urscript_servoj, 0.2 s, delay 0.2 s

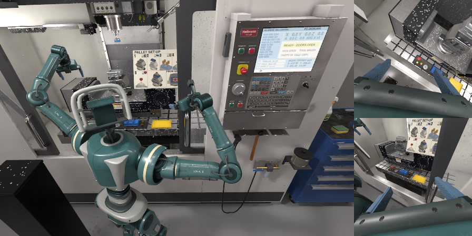R joints 105 77 -43 118 -53 72 -6, 334 -210 1453, 52 76 -39, 85 -50 17, 110. L joints 15 136 6 69 -66 98 28, 316 582 1485, 34 35 -87, 73 -69 1, 110. Torso joints 491. Base. Camera -396 -560 1886, 74 38 -55, 44 -90 -3
servoj([1.8302, 1.3480, -0.7539, 2.0568, -0.9283, 1.2560, -0.0994]) # right
rq_move(0) # right
servoj([0.2610, 2.3801, 0.1020, 1.2041, -1.1487, 1.7106, 0.4972]) # left
rq_move(0) # left
set_torso([0.491])
set_base([0.000, 0.000, 0.0000])

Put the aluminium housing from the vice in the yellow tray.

servoj([1.8318, 1.3426, -0.7554, 2.0568, -0.9330, 1.2563, -0.0950]) # right
servoj([0.2588, 2.3774, 0.1016, 1.2009, -1.1491, 1.7088, 0.4943]) # left
set_base([0.005, 0.017, -0.0436])
